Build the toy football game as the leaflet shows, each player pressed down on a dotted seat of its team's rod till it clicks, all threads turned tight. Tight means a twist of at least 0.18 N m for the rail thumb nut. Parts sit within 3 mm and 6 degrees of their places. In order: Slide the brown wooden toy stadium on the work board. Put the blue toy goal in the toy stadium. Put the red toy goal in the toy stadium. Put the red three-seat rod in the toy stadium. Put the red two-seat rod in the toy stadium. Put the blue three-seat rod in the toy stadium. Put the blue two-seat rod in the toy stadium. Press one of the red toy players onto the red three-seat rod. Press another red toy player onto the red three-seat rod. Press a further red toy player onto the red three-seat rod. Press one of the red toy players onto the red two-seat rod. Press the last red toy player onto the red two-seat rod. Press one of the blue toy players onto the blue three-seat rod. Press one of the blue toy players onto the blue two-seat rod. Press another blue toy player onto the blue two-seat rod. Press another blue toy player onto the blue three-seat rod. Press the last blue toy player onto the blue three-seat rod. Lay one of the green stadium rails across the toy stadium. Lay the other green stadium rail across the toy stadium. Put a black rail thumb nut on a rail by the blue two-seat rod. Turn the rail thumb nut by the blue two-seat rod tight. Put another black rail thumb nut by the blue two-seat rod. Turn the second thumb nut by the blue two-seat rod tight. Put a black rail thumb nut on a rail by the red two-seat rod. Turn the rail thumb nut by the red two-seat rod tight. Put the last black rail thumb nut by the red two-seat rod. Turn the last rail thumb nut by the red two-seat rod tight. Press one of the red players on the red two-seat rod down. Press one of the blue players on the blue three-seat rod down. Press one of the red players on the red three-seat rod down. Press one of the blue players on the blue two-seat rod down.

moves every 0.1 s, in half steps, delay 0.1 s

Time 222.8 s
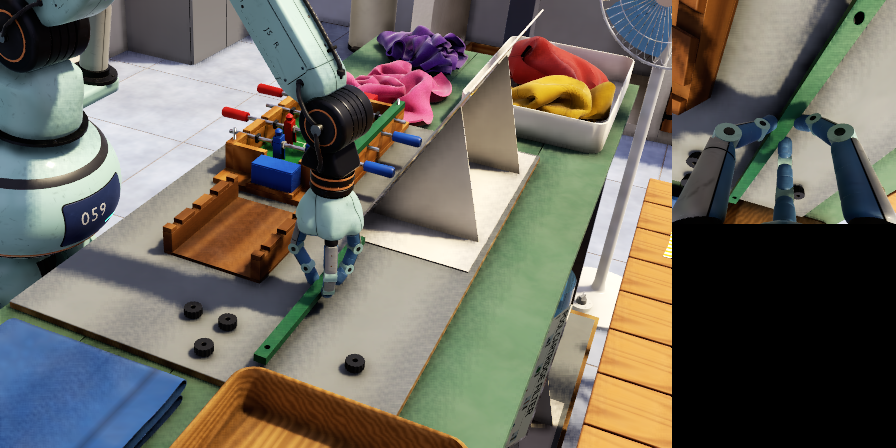C531 R504670493499600501591501459023t500483647i517511648m483511648e451547528

R497438514
R493416538
R487412563
R484428589500500500500
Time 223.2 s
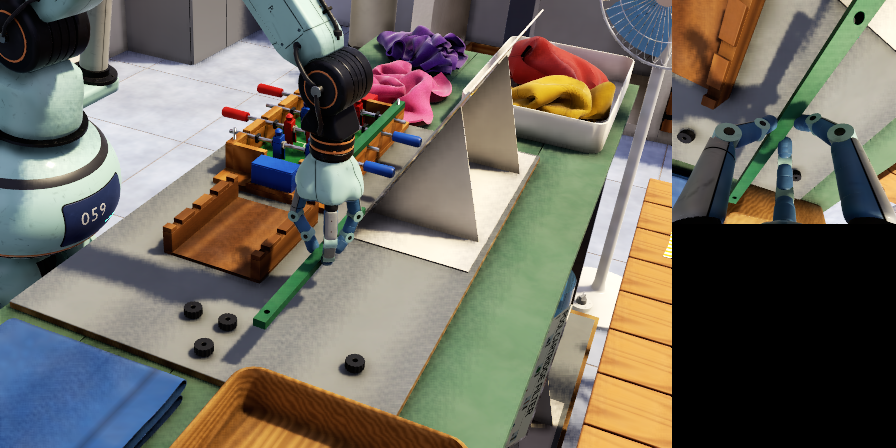C531 R503656499500600500591500459023t500483647i517511648m483511648e446540532

R480450607
R478470619
R477484621500500500500
R477494623
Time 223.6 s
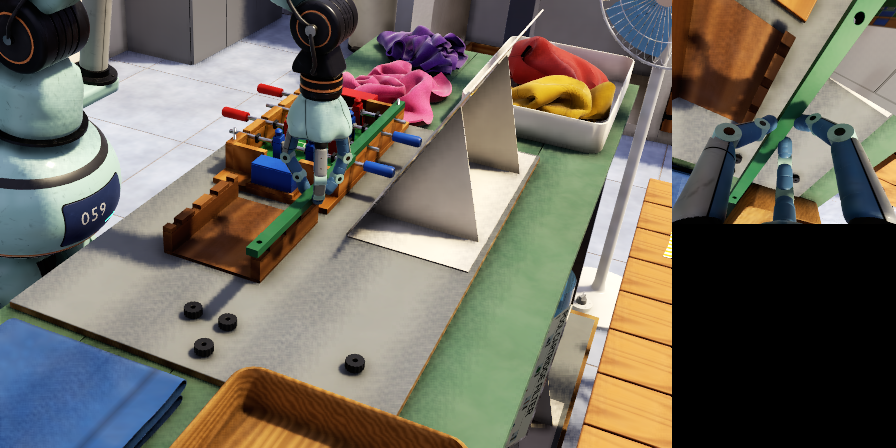C531 R499646522500600500591500459023t500483647i517511648m483511648e437529545

R477498625
R477500625
R479500627502498500500
R479502625
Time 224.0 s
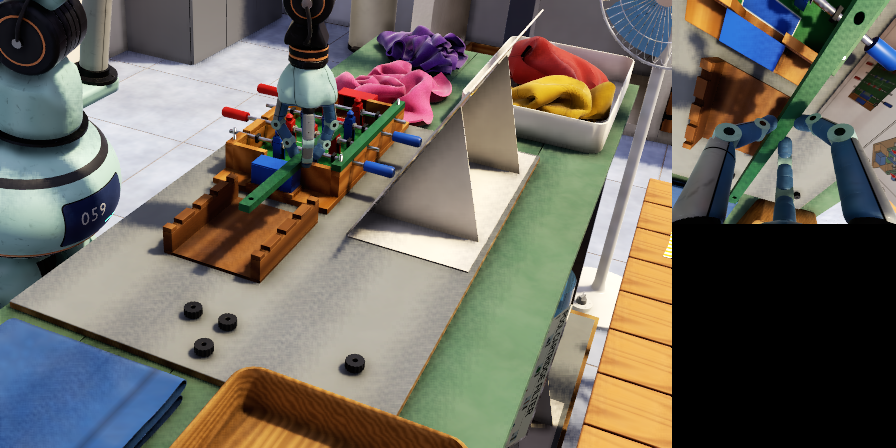C531 R494646549501600499591499459023t500483647i517511648m483511648e431524554

R477502625
R477500627
R477500625
R477500625502500500500
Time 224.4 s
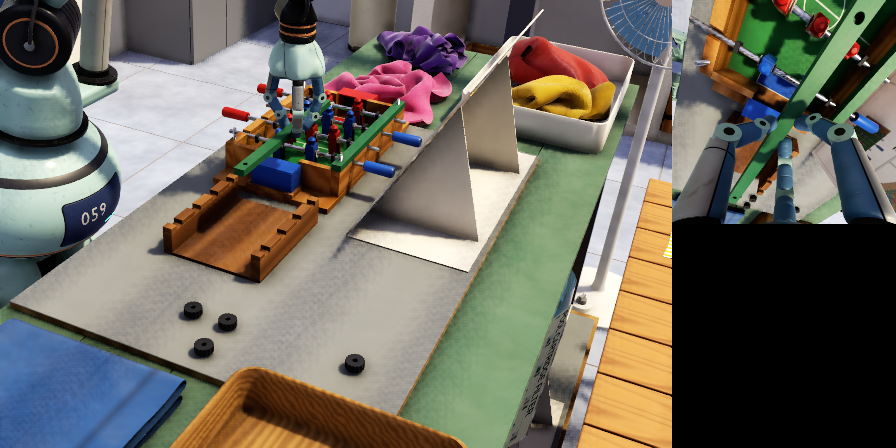C531 R489646576501600499592499460023t500483647i517511648m483511648e428522562

R477502625
R479502627
R479502625502500500500
R479504621
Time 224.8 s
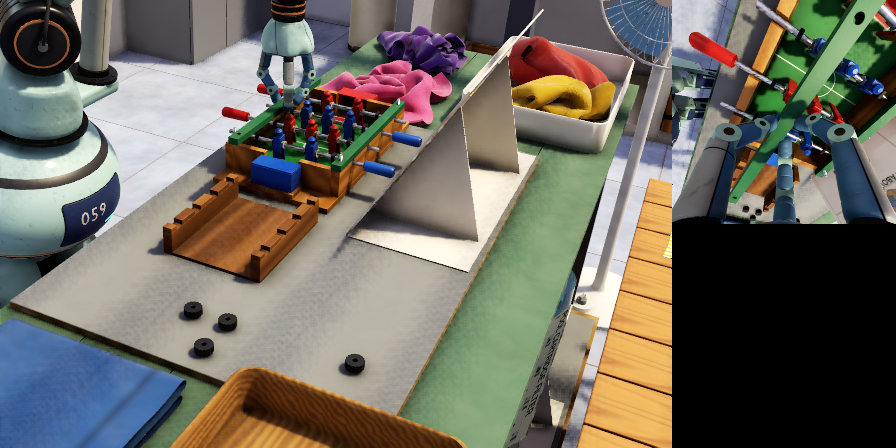C531 R484646603501600498592498460023t500483647i517511648m483511648e429522570

R480510611
R486520581502500500500
R492526550
R496518524
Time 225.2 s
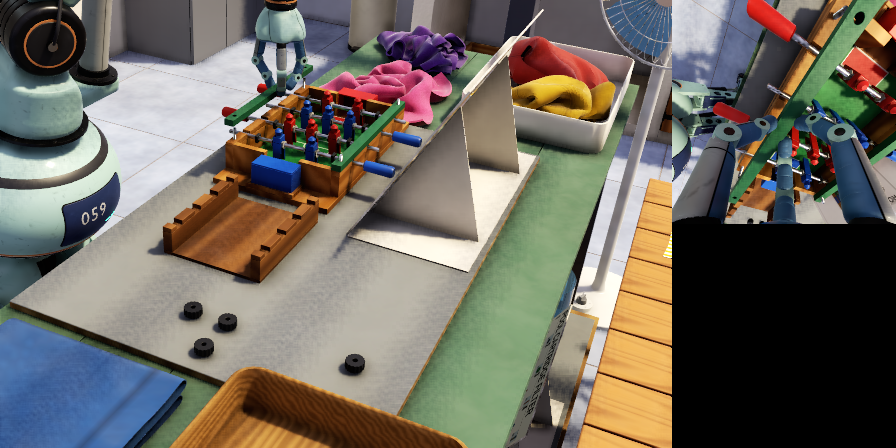C531 R480649623501600498592498460023t500483647i517511648m483511648e432525580

hold
hold
hold
R502504500
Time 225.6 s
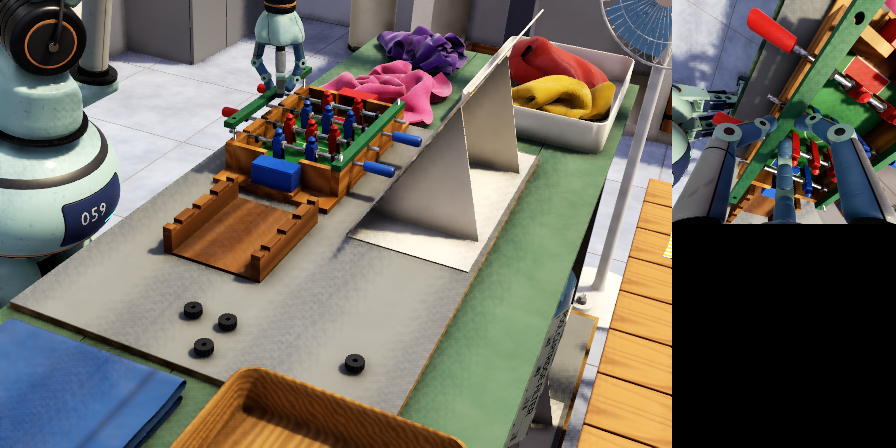C531 R480650625501600499592498460023t500483647i517511648m483511648e434527583

R504506498
hold
hold
hold
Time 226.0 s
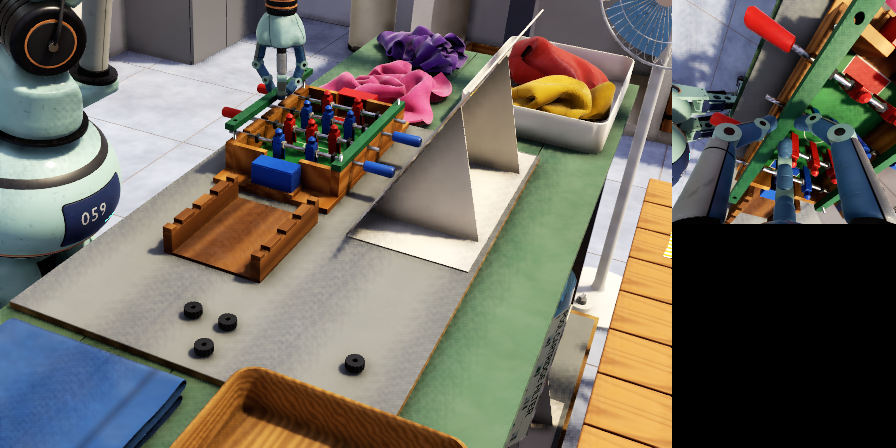C531 R480651625501600499592499460023t500483647i517511648m483511648e435527583

R500506500
R500512500
R500514500
R500510500
R500506500
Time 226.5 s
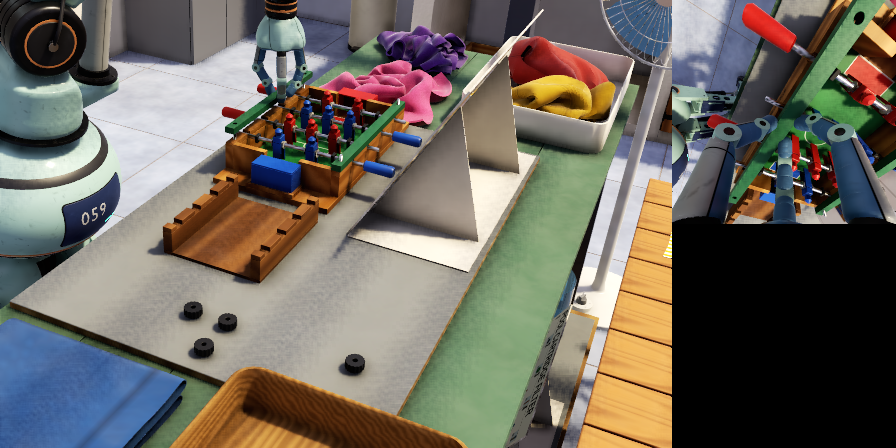C531 R480653625501600499592499460023t500483647i517511648m483511648e436528583

hold
hold
hold
R500508500
R500518500
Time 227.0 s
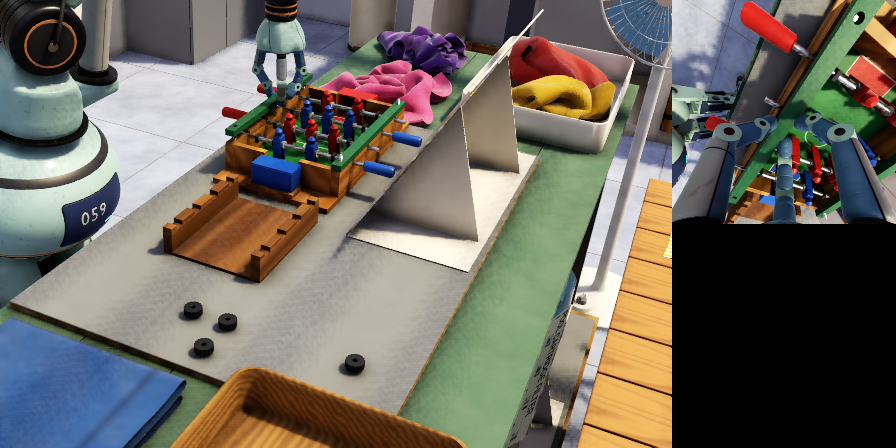C531 R480654625501600499592499460023t500483647i517511648m483511648e436528584

R500520500
R500518500
hold
hold
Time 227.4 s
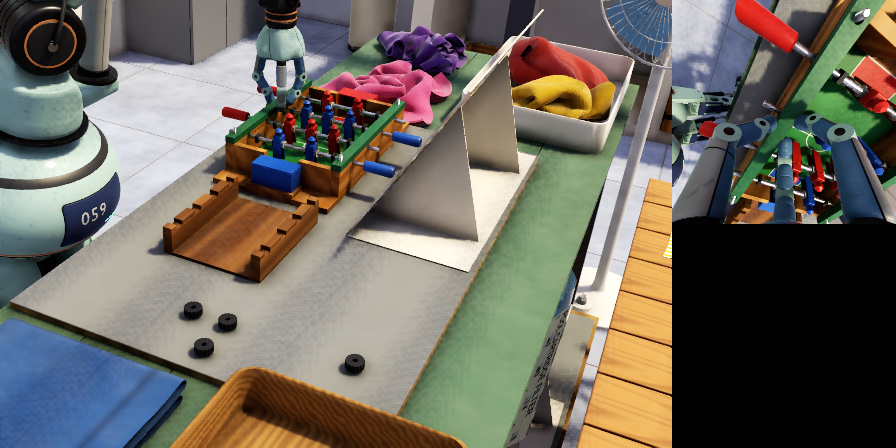C531 R480658625501600499592499460023t500483647i517511648m483511648e438530585

hold
R500504500t500512494i495493497m505493497
Rt500504498i499497499m501497499
Rt500499500i501500500m499500500
Rt500497500i503501500m497501500
Rt500495500i505502500m495502500
Rt500487499i511505499m489505499
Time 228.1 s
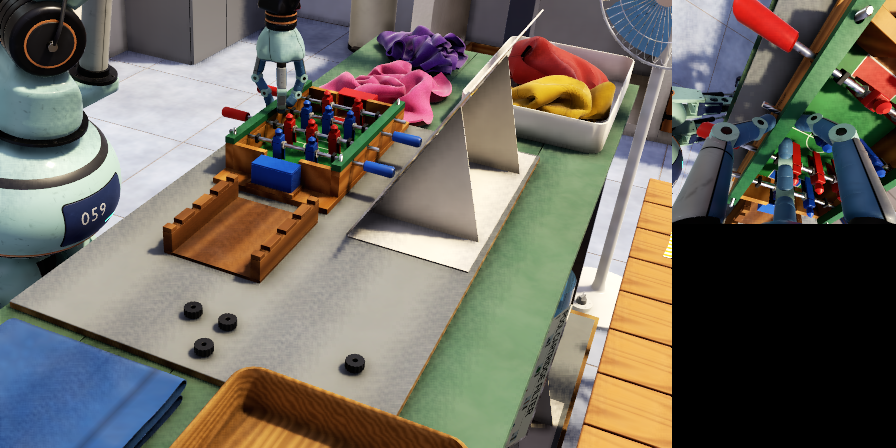C531 R480658625501600499592499460027t500480647i518513647m482513647e438530585

Rt500489499i509504499m491504499
Rt500494499i505501499m496501499
R500496500i501499500
R500486500t500501500i499499500
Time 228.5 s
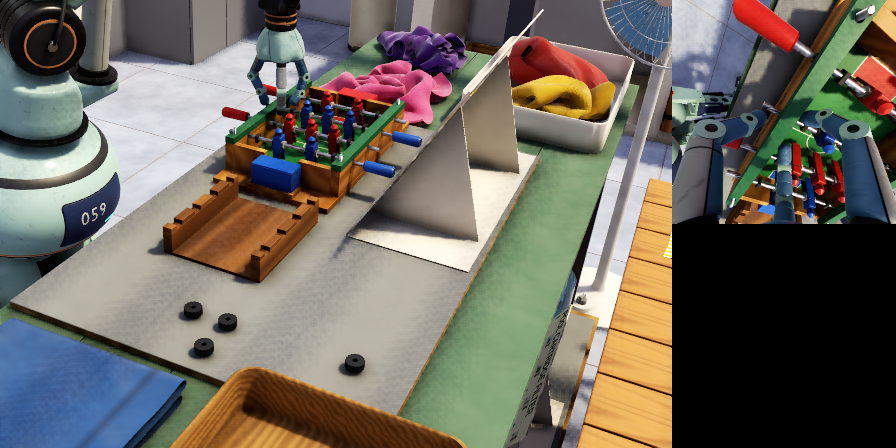C531 R480658625501600499592499460046t500469646i527515646m474516646e438530585

R500476500m501499500
R500472500
R500474500
R500484500
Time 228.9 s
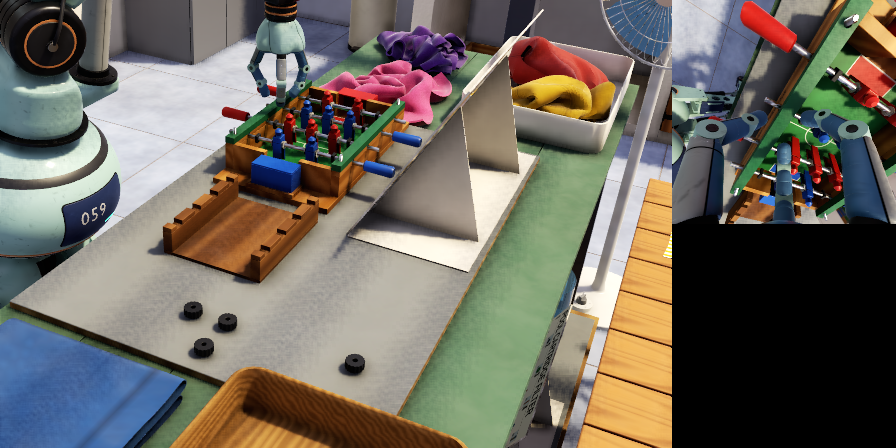C531 R480653625501600499592498460044t500470646i526515646m474515646e436528584

hold
R500500500
hold
R500496496t500504500i497498500m503498500
R500482478500498500500t500505499i494496498m506496498
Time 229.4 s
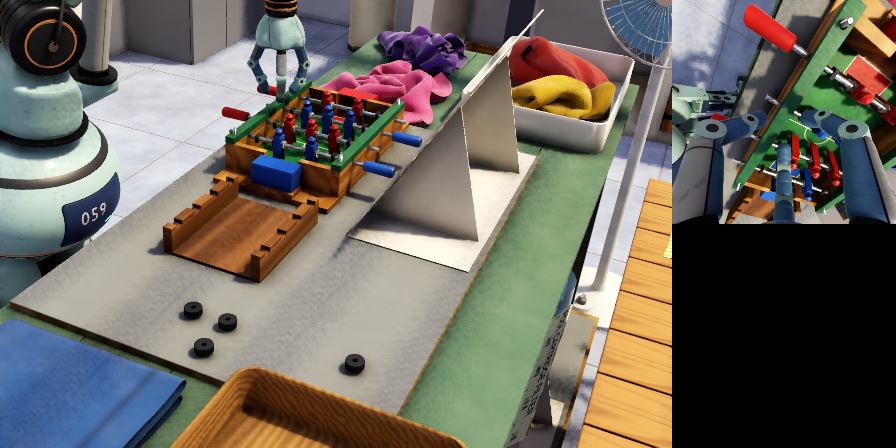C531 R480652625501600499592499460044t500470646i526515646m475515646e435527583

R497468452500494500500t500503500i498498500m502499500
R494470415500492500500t500506498i492495497m508495497
R492480389500490500500t500499501i501501501m499501501
R493490377498488500500t500505499i493497498m506496498
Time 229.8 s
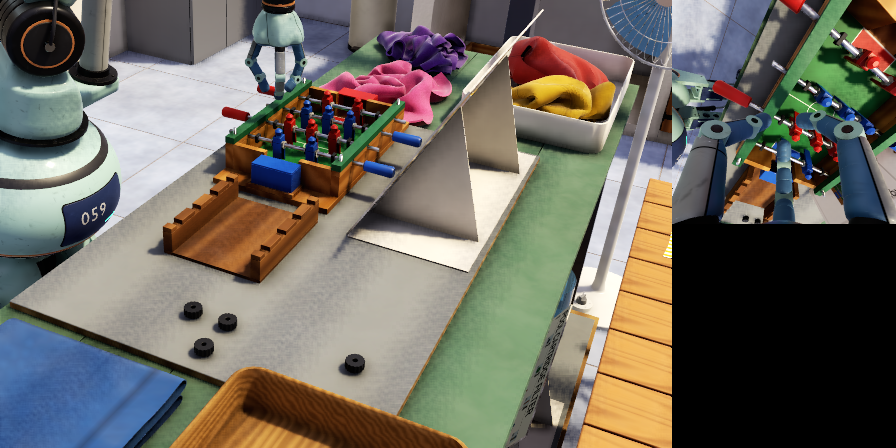C531 R480647611502600500593498464030t500476645i520511645m481511645e430523576

R493494371498486500500t500497501i504502502m496502502
R493498371498486500500i503502501
R493500369498484500500t500497501
R493500369498482502500
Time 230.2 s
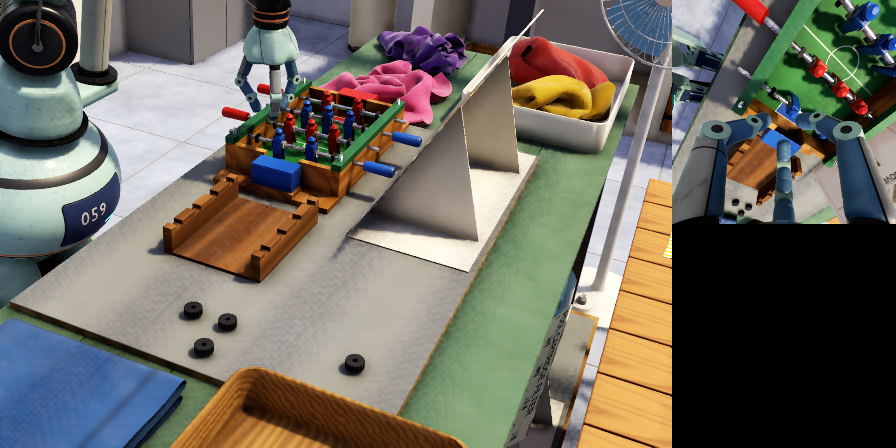C531 R478645580502600500597498476035t500474646i522513646m478512646e420518562

R491500371498482502500
R493500371498482500500
R493500371498482500500
R493500371498480502500
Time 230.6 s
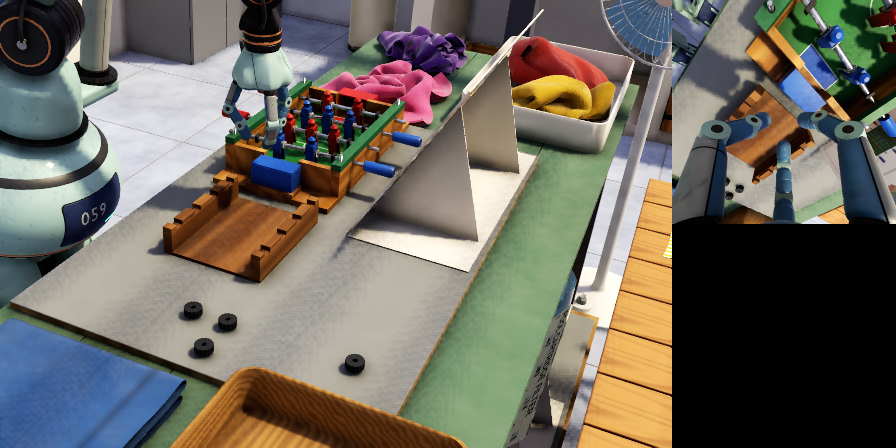C531 R476645553501600501599499489036t500474647i523513646m477513647e417518556

R493502369496480502500
R493502369496482500500
R493500369498482500500
R493500369498482502500
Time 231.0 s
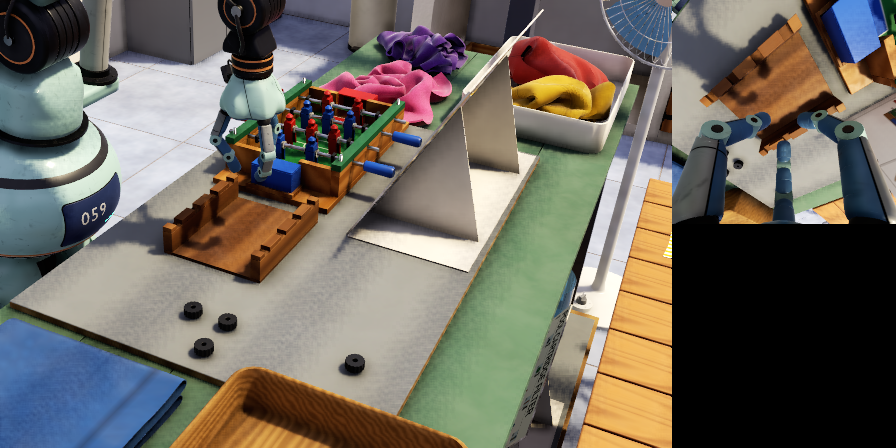C531 R475645528501600501600499501036t500474647i523513646m477513647e419519552

R493502369496482502500
R493504367496482502500
R493510369498484502500
R495522373498484500500
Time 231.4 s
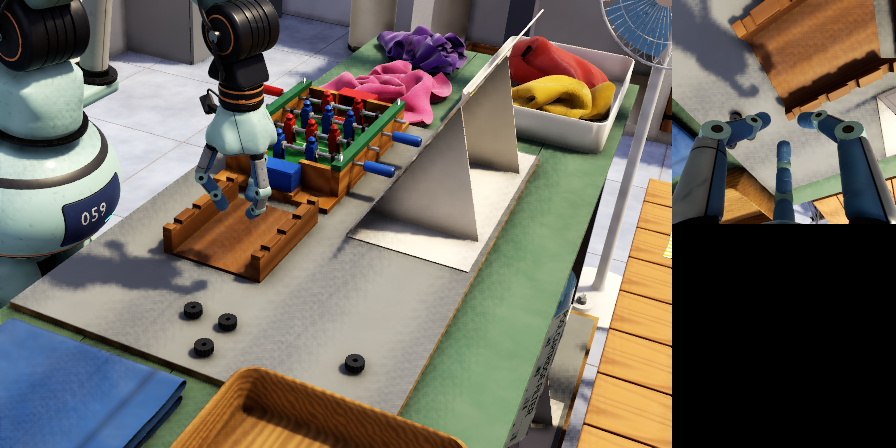C531 R473646497500600501599500516036t500474647i523513646m477513647e425524539

R495538377498486500500
R495562397498488500500
R498580422498490502500
R499578454496492502500
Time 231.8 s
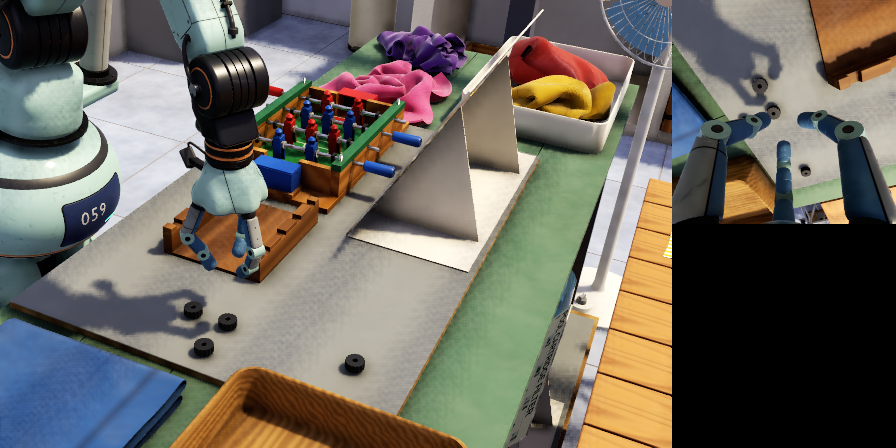C531 R472656477500600502597500524036t500474647i523513646m477513647e431532527

R499564480
R500536496
hold
hold
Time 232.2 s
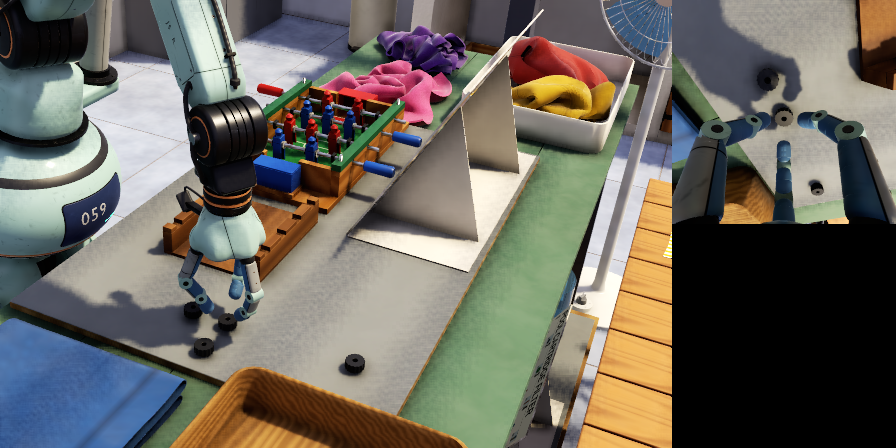C531 R472666472499600500596501527036t500474647i523513646m477513647e436539519

hold
R500510500
R500518500
R500524500
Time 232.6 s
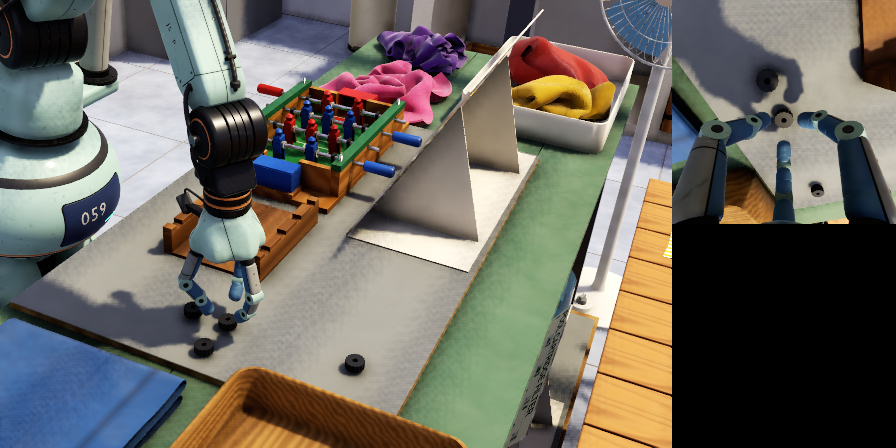C531 R472668473499600500596501527036t500474647i523513646m477513647e436540519

R500522500500500498500
R500520500
R500516498
R500510500
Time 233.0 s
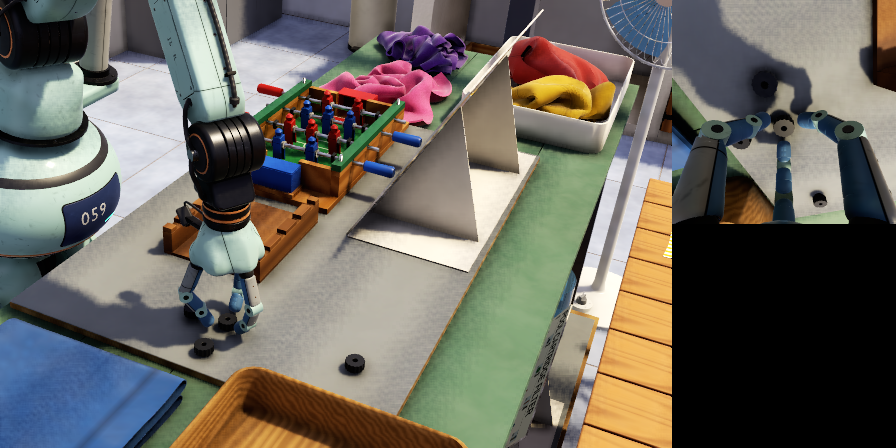C531 R472672473500600500596500527036t500474647i523513646m477513647e438542517

hold
hold
hold
Rt500505500i496498500m505498500
hold
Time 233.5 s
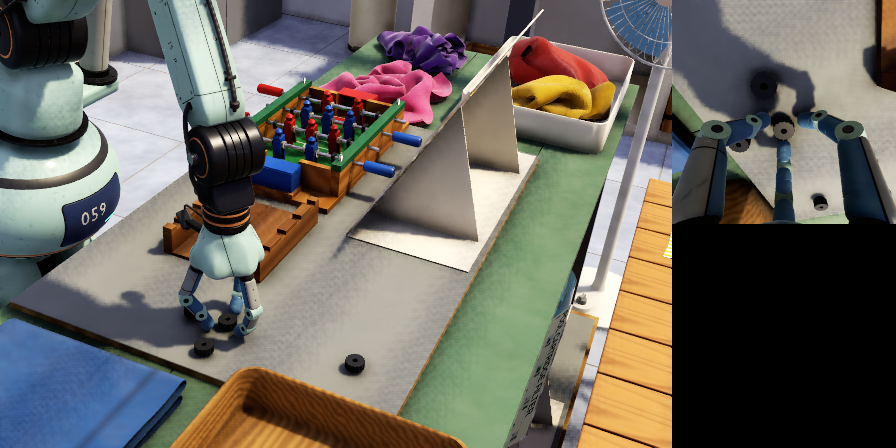C531 R472673473500600500596500527035t500475647i522513646m478512647e438543517

Rt500505500i496498500m505498500
Rt500505500i496498500m505497500
Rt500505500i496498500m504497500
Rt500505500i496497500m505497500
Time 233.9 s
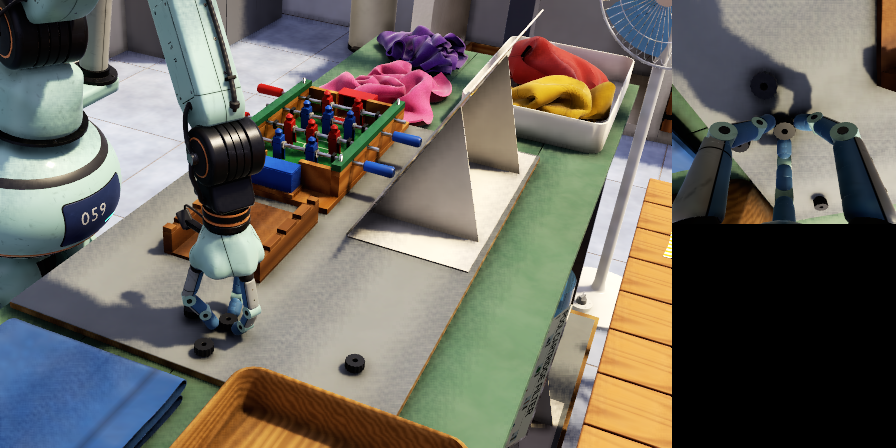C531 R472673473500600500596500527024t500481647i518511646m483510647e438543517

Rt500503498i496497498m505497497
Rt500511494i486492492m515491491
Rt500519490i477487485m524486484
Rt500521488i475486483m526485482
Rt500520489i476487484
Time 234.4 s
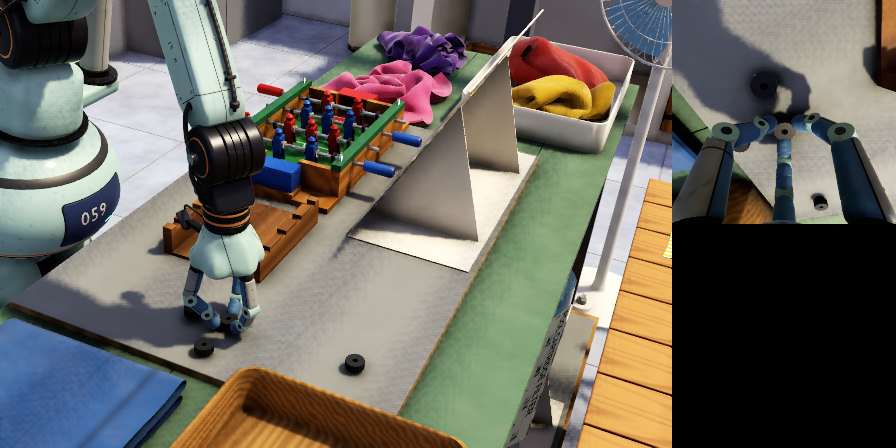C531 R472673473500600500596500527019t500483646i516509646m485509646e438543517

hold
Rm525484482
Ri476488485
hold
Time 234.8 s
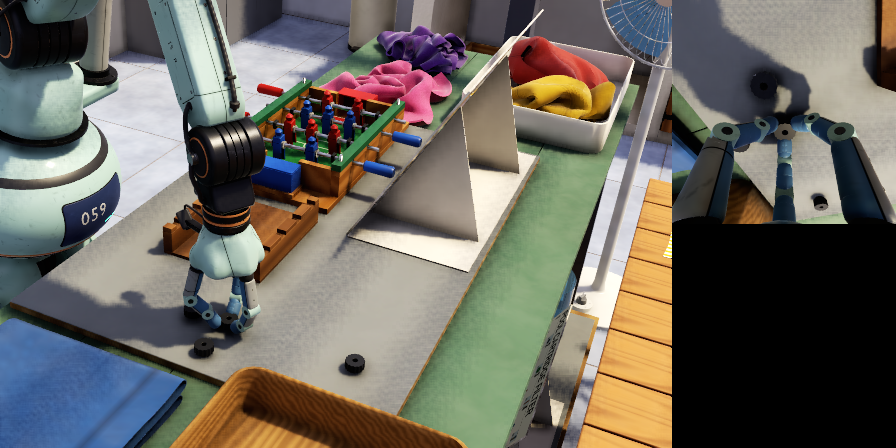C531 R472673473500600500596500527018t500484645i516509645m485509646e438543517

hold
R500478500500496500500
R502452502500490500500
R505426514500474500500
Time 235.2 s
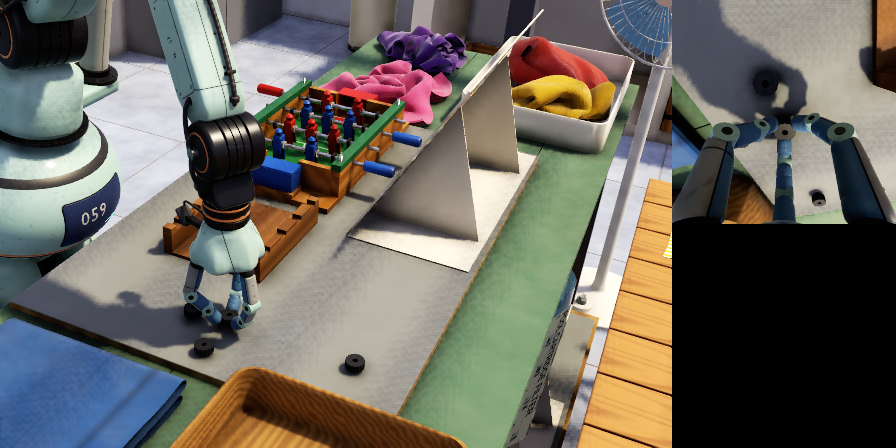C531 R472670473500600500596500529018t500484645i515509645m485509646e437542517

R512410533500456500500
R524410562500436500500
R534426587500422502500
R545448605500410502500
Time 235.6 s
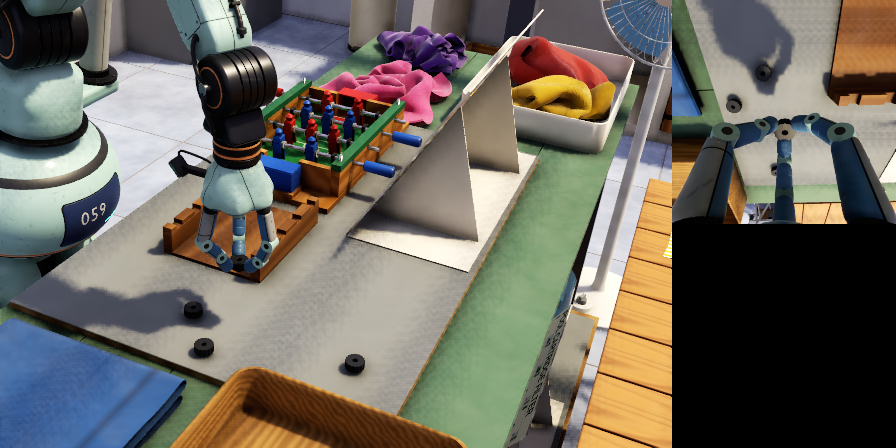C531 R475652482501600500578500562018t500484645i515509645m485509646e432532528

R548470614502402500500
R548484616502398500500
R546494616500396500500i475489485
R546500614502398500500
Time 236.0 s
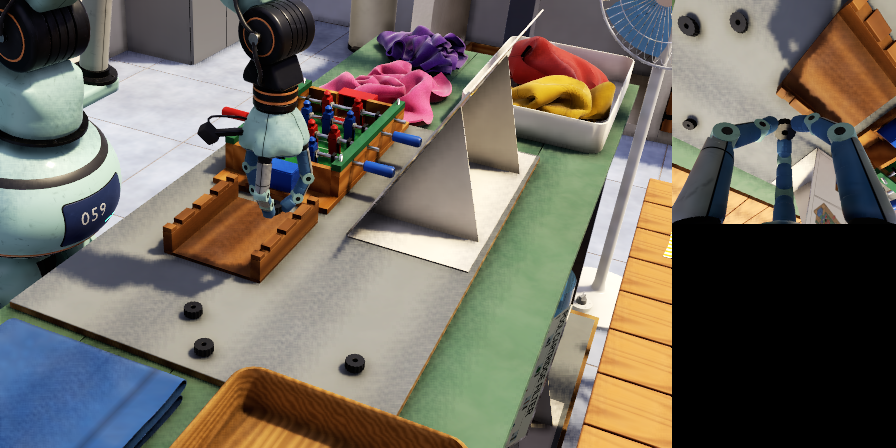C531 R486646506500600499516501599018t500484645i515509645m485509646e430526541

R548500614502396498500
R548500614502398498500
R548502618502400500500
R550502622502404500500
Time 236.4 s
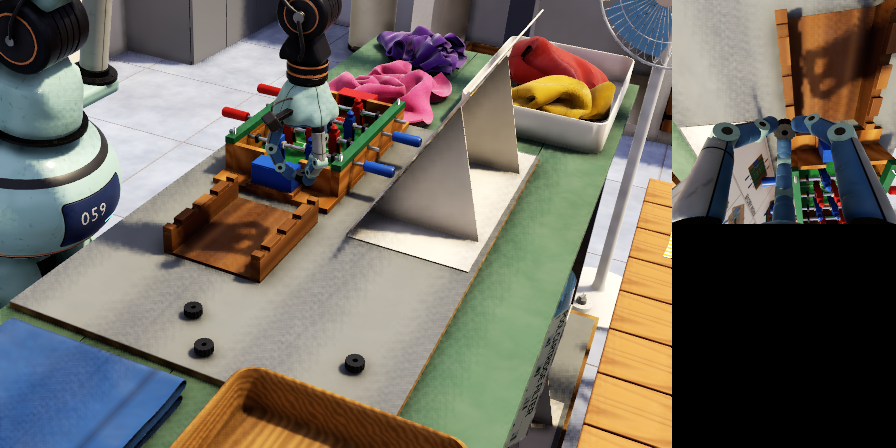C531 R496645531500600499442500582018t500484645i515509645m485509646e432525549

R550502620502410500500
R548506616502422500500
R545510605502438498500
R534518581502458498500
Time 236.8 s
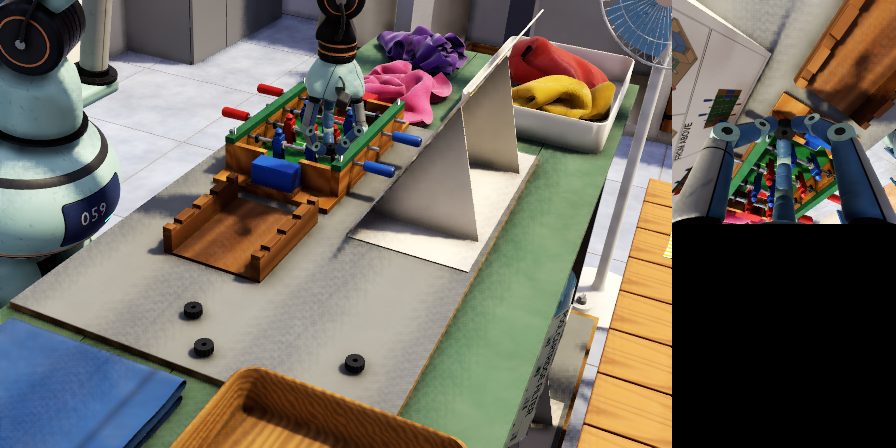C531 R506646557499600499405500531018t500484645i515509645m485509646e438527556

R521524548502478500500
R511518521502490500500
hold
R500502500502500498500
